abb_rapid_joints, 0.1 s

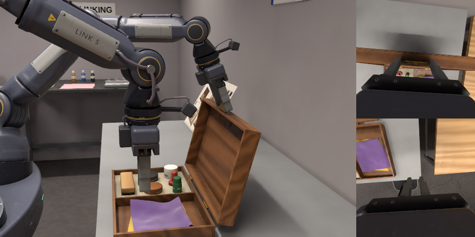R joints -15 17 -12 104 -19 62 13, 426 -227 1074, 0 0 -100, 1 -100 0, 20. L joints -13 49 8 48 -33 70 22, 686 115 1153, 37 0 -93, 0 -100 1, 77. Torso joints 581. Base. Camera 372 -901 1366, 17 96 -24, 98 -17 1
T_ROB_R: MoveAbsJ [-15.1,16.9,-11.7,104.2,-19.2,61.9,12.7], vmax, fine, tool0;
T_ROB_R: g_MoveTo 20.4;
T_ROB_L: MoveAbsJ [-12.9,48.9,8.4,48.0,-32.8,70.1,21.9], vmax, fine, tool0;
T_ROB_L: g_MoveTo 77.2;
Set_torso [581.3];
Set_base [0.0,0.0,0.0];

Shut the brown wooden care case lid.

T_ROB_L: MoveAbsJ [-13.2,48.9,8.1,48.0,-33.2,70.0,22.0], vmax, fine, tool0;
T_ROB_L: g_MoveTo 74.2;
Set_base [0.0,-0.1,0.0];
